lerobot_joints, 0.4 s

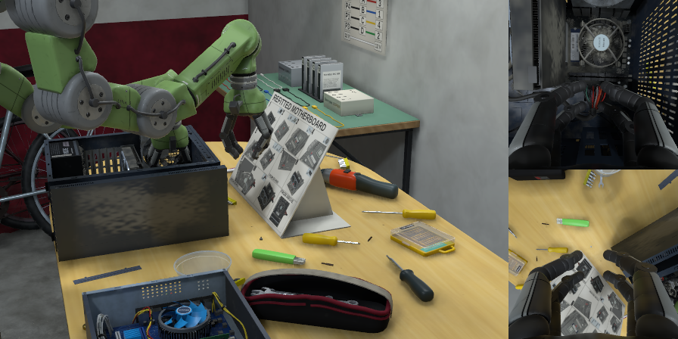R joints -17 8 50 56 116 150 3, 545 -68 243, 2 -3 -100, -66 75 -3, 29, tips 19 -23 147, 18 23 147, -18 23 147, -18 -23 147. L joints -7 -17 53 62 124 116 -51, 491 226 119, 9 30 -95, 96 -30 0, 20, tips 18 18 146, 18 -17 146, -18 -18 146, -18 16 147. Torso joints 791. Base. Camera -318 -1373 759, 53 78 -34, 83 -56 -2
{"right_j1.pos": -16.6, "right_j2.pos": 7.6, "right_j3.pos": 50.5, "right_j4.pos": 56.3, "right_j5.pos": 116.3, "right_j6.pos": 149.8, "right_j7.pos": 2.8, "right_grip.pos": 23, "right_thumb_x.pos": 18.6, "right_thumb_y.pos": -22.6, "right_thumb_z.pos": 146.7, "right_index_x.pos": 18.4, "right_index_y.pos": 22.7, "right_index_z.pos": 146.5, "right_middle_x.pos": -18.4, "right_middle_y.pos": 23.3, "right_middle_z.pos": 147.0, "right_ring_x.pos": -18.4, "right_ring_y.pos": -22.8, "right_ring_z.pos": 146.9, "left_j1.pos": -6.9, "left_j2.pos": -16.6, "left_j3.pos": 52.9, "left_j4.pos": 61.7, "left_j5.pos": 123.8, "left_j6.pos": 115.5, "left_j7.pos": -50.6, "left_grip.pos": 16, "left_thumb_x.pos": 18.1, "left_thumb_y.pos": 18.4, "left_thumb_z.pos": 146.2, "left_index_x.pos": 18.4, "left_index_y.pos": -17.4, "left_index_z.pos": 146.4, "left_middle_x.pos": -18.4, "left_middle_y.pos": -18.3, "left_middle_z.pos": 146.4, "left_ring_x.pos": -18.4, "left_ring_y.pos": 15.6, "left_ring_z.pos": 146.5, "t1.pos": 791.2, "forward.pos": 0.0, "left.pos": 0.0, "turn_left.pos": 0.0}

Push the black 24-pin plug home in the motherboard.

{"right_j1.pos": -16.6, "right_j2.pos": 7.9, "right_j3.pos": 50.2, "right_j4.pos": 56.2, "right_j5.pos": 116.4, "right_j6.pos": 149.7, "right_j7.pos": 2.9, "right_grip.pos": 24, "right_thumb_x.pos": 18.7, "right_thumb_y.pos": -22.7, "right_thumb_z.pos": 146.8, "right_index_x.pos": 18.4, "right_index_y.pos": 23.4, "right_index_z.pos": 146.6, "right_middle_x.pos": -18.4, "right_middle_y.pos": 23.2, "right_middle_z.pos": 147.0, "right_ring_x.pos": -18.4, "right_ring_y.pos": -22.5, "right_ring_z.pos": 147.0, "left_j1.pos": -9.1, "left_j2.pos": -15.7, "left_j3.pos": 49.2, "left_j4.pos": 60.9, "left_j5.pos": 120.5, "left_j6.pos": 110.2, "left_j7.pos": -45.1, "left_grip.pos": 6, "left_thumb_x.pos": 18.1, "left_thumb_y.pos": 11.9, "left_thumb_z.pos": 146.1, "left_index_x.pos": 18.4, "left_index_y.pos": -10.2, "left_index_z.pos": 146.4, "left_middle_x.pos": -18.4, "left_middle_y.pos": -12.0, "left_middle_z.pos": 146.4, "left_ring_x.pos": -18.4, "left_ring_y.pos": 7.7, "left_ring_z.pos": 146.5, "t1.pos": 791.2, "forward.pos": 0.1, "left.pos": 0.1, "turn_left.pos": 0.0}
